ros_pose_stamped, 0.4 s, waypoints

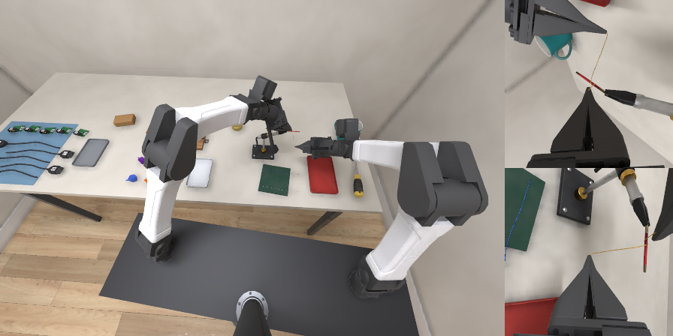R 496 -99 907, 46 59 -67, 79 7 61, 0. L 528 -57 968, 50 -63 -60, -1 69 -73, 0. Camera 21 10 1491, 51 8 -85, 15 -99 0
right_pose: {position: {x: 0.4959, y: -0.0993, z: 0.9070}, orientation: {x: 0.544, y: 0.733, z: 0.409, w: 0.009}}
right_gripper: {position: 0.0000}
left_pose: {position: {x: 0.5282, y: -0.0573, z: 0.9676}, orientation: {x: -0.105, y: 0.888, z: -0.381, w: 0.234}}
left_gripper: {position: 0.0000}

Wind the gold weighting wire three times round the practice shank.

right_pose: {position: {x: 0.5016, y: -0.0981, z: 0.9032}, orientation: {x: 0.544, y: 0.733, z: 0.409, w: 0.009}}
left_pose: {position: {x: 0.5282, y: -0.0574, z: 0.9676}, orientation: {x: -0.104, y: 0.888, z: -0.381, w: 0.233}}
